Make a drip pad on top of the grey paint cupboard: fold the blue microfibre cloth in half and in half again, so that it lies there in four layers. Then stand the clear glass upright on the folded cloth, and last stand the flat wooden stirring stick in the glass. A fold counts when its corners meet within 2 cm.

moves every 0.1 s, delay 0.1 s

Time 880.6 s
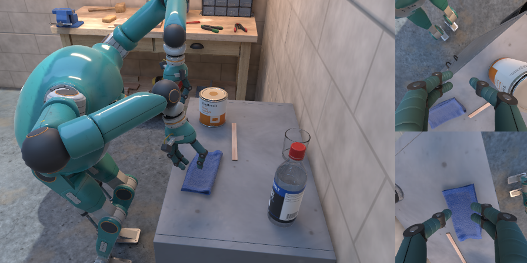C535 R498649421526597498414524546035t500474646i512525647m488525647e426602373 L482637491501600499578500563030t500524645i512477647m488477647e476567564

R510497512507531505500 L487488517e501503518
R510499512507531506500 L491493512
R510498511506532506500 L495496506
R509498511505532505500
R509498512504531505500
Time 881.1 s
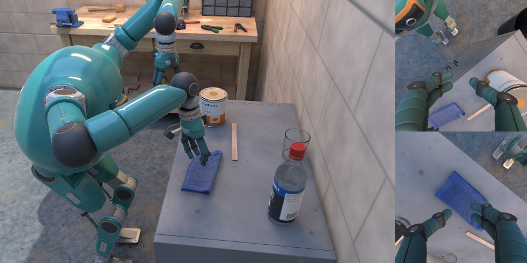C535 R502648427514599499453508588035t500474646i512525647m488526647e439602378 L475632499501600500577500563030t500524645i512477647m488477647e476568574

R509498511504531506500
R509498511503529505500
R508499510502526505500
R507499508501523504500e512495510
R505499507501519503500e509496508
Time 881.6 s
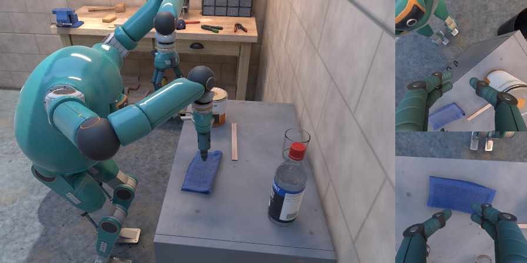C535 R507647433504600500505500600035t500474646i512525647m488526647e449602384 L475632499500600500577500563030t500524645i512477647m488477647e476568573

R504499505500514502500
R503500503500509502500
R501499502500504501500
hold
R500500500
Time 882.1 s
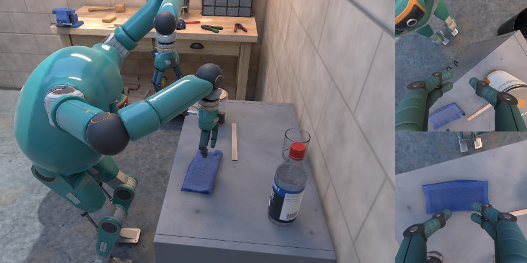C535 R509647436500600500528500596035t500474646i512525647m488526647e453601387 L475632499500600500577500563030t500524645i512477647m488477647e476568573

hold
R499501500
R494509500
R488518500
R485526500
R486530500501500499500
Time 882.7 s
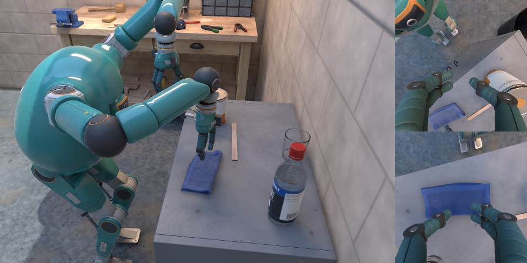C535 R505652436500600500528500596035t500474646i512525647m488526647e451603385 L475632499500600500577500563030t500524645i512477647m488477647e476568573

R490529500
R494525500
R498519500
R499514500
R500509500
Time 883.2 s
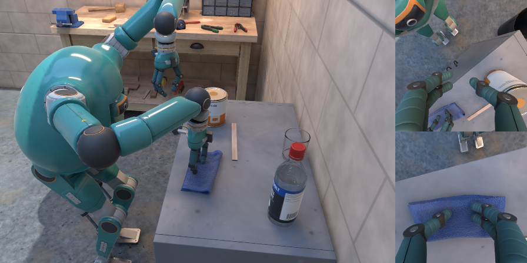C535 R502664436501600501528499596035t500474646i512525647m488525647e448607382 L475632499500600500577500563030t500524645i512477647m488477647e476568573

hold
R500506500m500501500
R500505500
Ri500502500
Ri500502501
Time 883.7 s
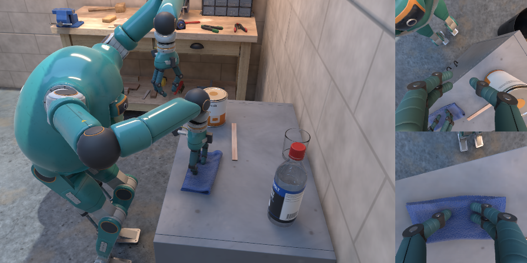C535 R502665436501600501528499596035t500473645i512525646m488525646e448607382 L475632499500600500577500563030t500524645i512477647m488477647e476568573

Rm500502501
hold
Rt500504500i500498501m500497501
Rt500505500i500496500m500496500
Rm500495500
Rt500504500i500496500m500495500
Rt500504500i500496500m500495500
Rt500504500m500495500
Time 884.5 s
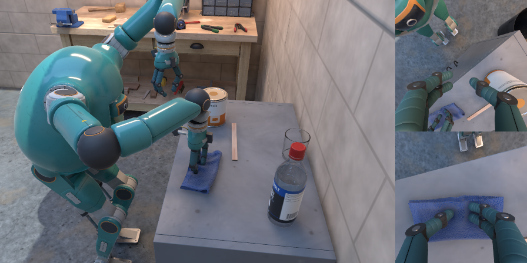C535 R502665436501600501528499596024t500479645i512520646m488520646e449607382 L475632499500600500577500563030t500524645i512477647m488477647e476568573

Rt500504500i500496500m500495500
Rt500504500m500496500
Rt500504500i500497501m500496500
Rt500504500i500497501m500496500
Rt500504501i500497501m500496501
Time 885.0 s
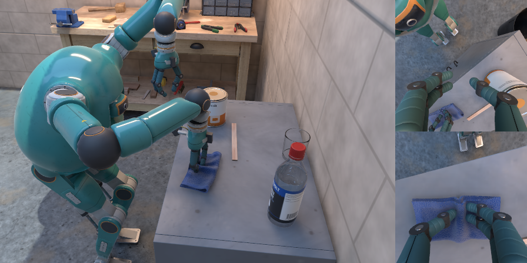C535 R502665436501600501528499596015t500484645i512516646m488515646e449607382 L475632499500600500577500563030t500524645i512477647m488477647e476568573

Ri500496500m500496500
Rt500504500i500496500m500495500
Ri500496501m500494500
R499505499t500501500i500496501
Ri500495500m500494499
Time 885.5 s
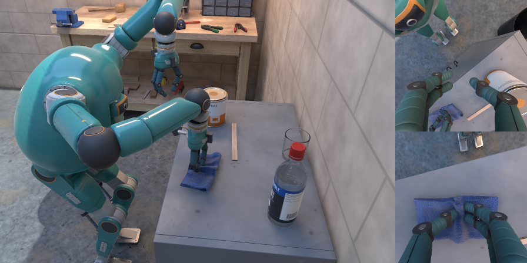C535 R502664436501600501528499596008t500485646i512511647m488510647e448607382 L475632499500600500577500563030t500524645i512477647m488477647e476568573

Ri500494500m500493500
hold
Ri500494499m500499499
Ri500494499
Rt500503499i500498499m500496499
Rt500518492i500487494m500484494
Rt500531481i500476486m500473486
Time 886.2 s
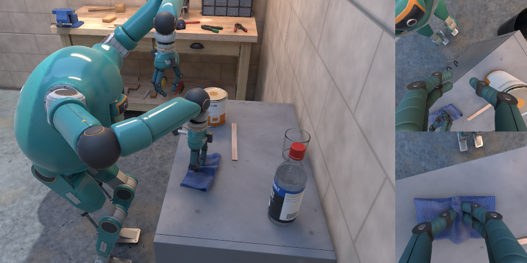C535 R502664436501600501528499596006t500485646i512507647m488508647e448607382 L475632499500600500577500563030t500524645i512477647m488477647e476568573

Rt500540472i500468480m500467479
R499503499499499501500
R496494499499494501500i500470481
R493482500500488501500
R489467501500480501500
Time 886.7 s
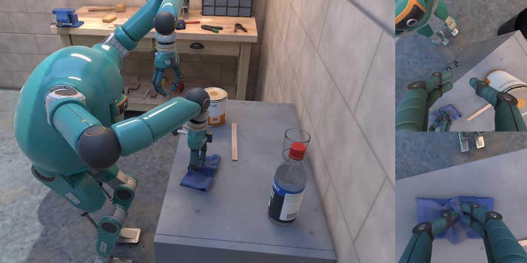C535 R501663436500600500523500597001t500487645i512505646m488505646e448606382 L476632499500600500577500563030t500524645i512477647m488477647e476568573

R485459502500474502500
R482463503500470503500
R480473503501469504500
R479482503501468505500
R478488503502468505500e495496498
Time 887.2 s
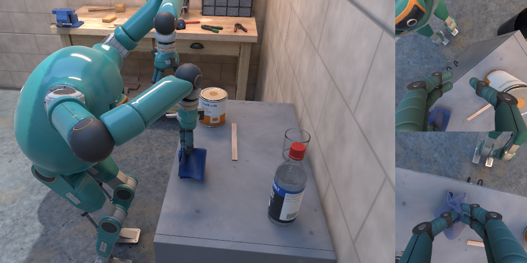C535 R492646437497600500477499597000t500487645i512505646m488504646e445601382 L475632499500600500577500563030t500524645i512477647m488477647e476568573

R478493503503468506500e495496498
R478496503504469506500
R477499503504469506500
R477500502505469506500
R477499503506469506500
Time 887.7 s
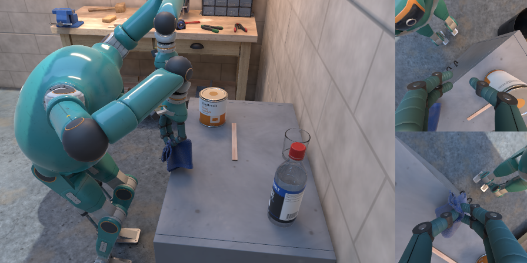C535 R480642438486599501428489568000t500488644i512505646m488504646e443600380 L475632499500600500577500563030t500524645i512477647m488477647e476567573

R478500503506469506500
R479507502507469506500
R483515502508472505500
R496528500505481505500
R513536499502491504500e510515501
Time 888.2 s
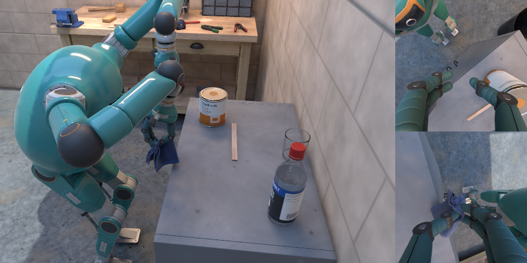C535 R468645440475597502405475518000t500489644i512505646m488504646e440603378 L475632499500600500577500563030t500524645i512477647m488477647e476567573

R532530497501498505500e521514509
R544519495501500506500t500536475
R550512494501500507500
R551509494500500508500e533504525
R550509495500500508500e534493531
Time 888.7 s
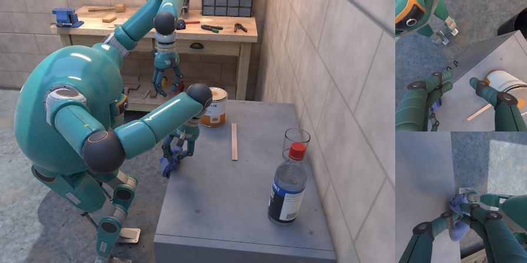C535 R488659438462593504408462509000t500489644i512505646m488504646e456611387 L475632499500600500577500563030t500524645i512477647m488477647e476567573

R548507495500499507500e533489535
R541506495500499506500e530492535
R535504496500500505500e525492534
R525504497500500504500e519496528
R517502498e512500518
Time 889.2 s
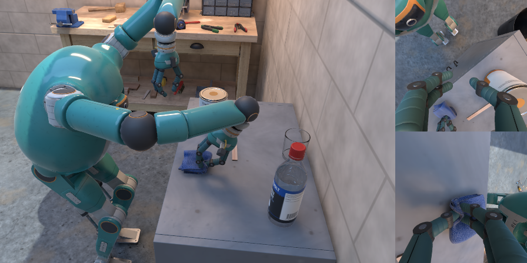C535 R508662436451587505413451509000t500489644i512506646m488505646e469608402 L475632499500600500577500563030t500524645i512477647m488477647e476567573

R509502499500500500500e506501509
hold
hold
hold
R500500500 L502504488499497499500
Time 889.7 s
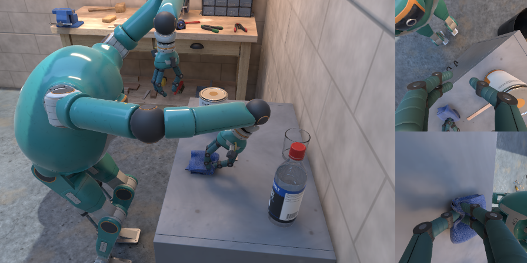C535 R513662435450586505414449509000t500489644i512506646m488505646e472608408 L475632499500600500577500563030t500524645i512477647m488477647e476567573

L504508475497494497500
L506512462496491496500
L508514454496490495500
L509516450495489494500
L509516449494488494500
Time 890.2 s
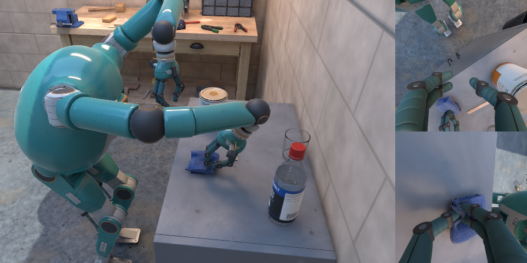C535 R513662435450586505414449509000t500489644i512506646m488505646e472608407 L479637481507600495568499573030t500524645i512477647m488477647e477568556

L509516449493488495500
L508515449493489495500
L508516449493489495500
L509516450493489495500
L509517453493490495500
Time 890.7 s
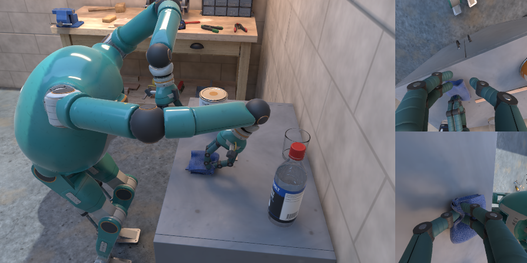C535 R513662435450586505414449509000t500489644i512506646m488505646e472608407 L484646454519597487551502586030t500524645i512477647m488477647e473574532

L509518458494492496500
L510519466496494497500
L510519475497496499500
L508516483
L505512490499500499500
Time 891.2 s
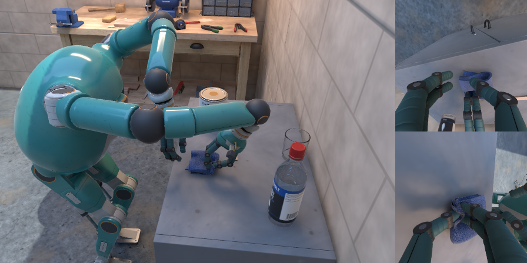C535 R513662435450586505414449509000t500489644i512506646m488505646e472608407 L489655435525595482540507591030t500524645i512477647m488477647e470584517

L502507495
hold
hold
hold
L502502500498500501500
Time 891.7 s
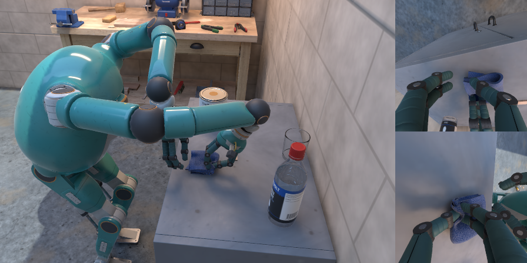C535 R513662435450586505414449509000t500489644i512506646m488505646e472608407 L490658433526595482541507591030t500524645i512477647m488477647e470585516

L503505500495501503500
L504509500493502503500
L504511499492501503500
L502511498494501502500
L502510498
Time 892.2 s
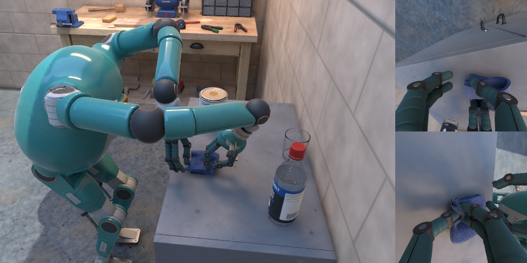C535 R513662435450586505414449509000t500489644i512506646m488505646e472608407 L491663432521593471542519589030t500524645i512477647m488477647e475587521

L501508499
L500506499
L500504500
L500504500
hold
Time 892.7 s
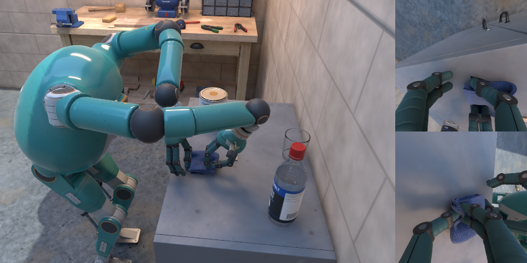C535 R513662435450586505414450509000t500489644i512506646m488505646e472608407 L491665432521593470542519589030t500523645i512477647m488477647e475589520

hold
L499502499
L499502498
L500502496
L501501494t500502501
L501501493
L502502493
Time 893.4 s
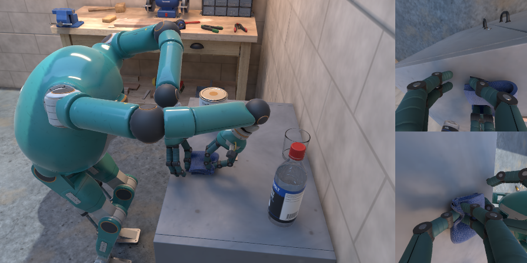C535 R513662435450586505414449509000t500489644i512506646m488505646e472608407 L492665430521593470542519589030t500524645i512477647m488477647e475590519

L503502494
L503501495
L502501496
L501502498
L501502499
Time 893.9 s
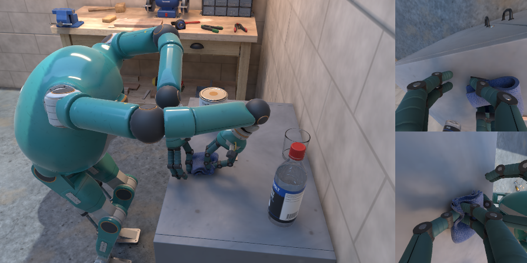C535 R513662435450586505414449509000t500489644i512506646m488505646e472608407 L493665428521593471542519589030t500524646i512477647m488477647e474591517

hold
hold
R503500499t500535475m500470480
R505500499t500525484i500481488m500481488e503497506
R505500500t500503497i500502497m500503497e505495508
R505499500t500486501i500518500m500519500e503495507
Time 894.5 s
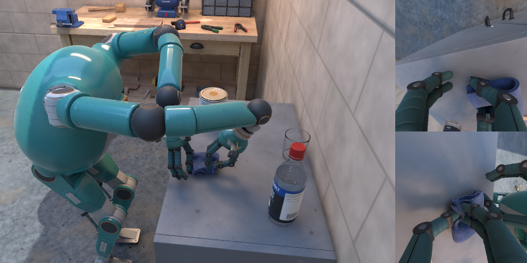C535 R514662435450586505414449509000t500489644i512506646m488506646e473607409 L493665428521593470542519589030t500524646i512477647m488477647e474592517

R504498499t500483502i500520501m500520501
R504497499t500482502i500519501m500519501
R503498499t500492502i500509501m500509501
R503495500t500499500i500502500m500502500
R505486499t500502500i500498500
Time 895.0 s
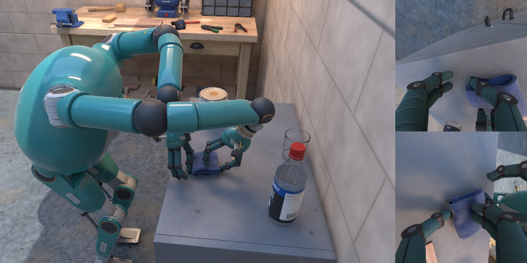C535 R516660435450586505414449509039t500472646i512527647m488527647e474606412 L493665428521593470542519589030t500524646i512477647m488477647e474592517

R508478498499500498500t500508498i500494499m500493499e501484510
R509472494499500492500t500517495i500487497m500487497 L499500500t500500501
R507471492499500486500t500499500i500500501m500500501 L498497500
R504476490498500484500t500494502i500504501m500504501 L495494500
R503482491498500484500 L492491501
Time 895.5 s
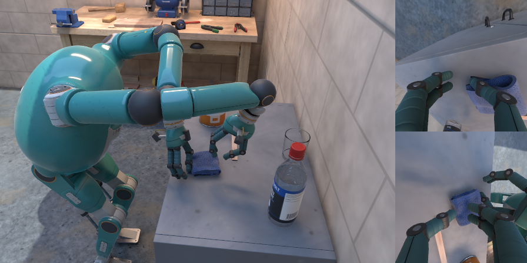C535 R520647432465594503407465510028t500477644i512522646m488522646e469595409 L492663428521593470542519589030t500524646i512477647m488477647e474591517

R502488493499500488500 L489486503t500500499
R501491495500499492500 L488481505
R501496498500500495500 L489480506
L491483505
R500500500 L495490503
